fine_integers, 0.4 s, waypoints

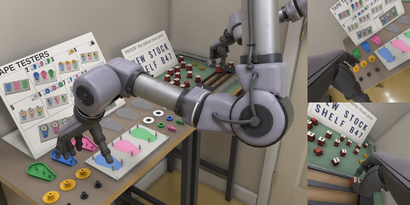R 220 -480 72, -11 3 -99, 83 -54 -11, 3, tips 14 34 124, 22 60 125, 5 44 63, -12 43 56, -28 40 51. L 338 334 167, -19 1 -98, -96 21 19, 96, tips 15 12 123, 26 -105 124, 5 -106 125, -16 -106 122, -40 -102 103. Base. Camera -74 888 708, 35 -79 -51, -92 -39 -2
22026,-47973,7156,-26873,-14639,1222,288,1432,3414,12386,2157,5974,12529,500,4430,6321,-1176,4273,5604,-2768,3988,5116,33834,33411,16715,18773,-23289,-1937,9600,1502,1198,12309,2592,-10543,12444,500,-10619,12530,-1612,-10636,12167,-3972,-10203,10318,0,0,0

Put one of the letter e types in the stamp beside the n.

21883,-48586,6809,-27067,-14075,1395,0,1675,4432,12076,2063,4948,12169,500,4437,6321,-1165,4278,5596,-2725,3905,5178,33833,33402,16714,18772,-23287,-1933,9600,1501,1197,12309,2592,-10542,12444,500,-10619,12530,-1612,-10636,12167,-3972,-10202,10318,4,7,-1
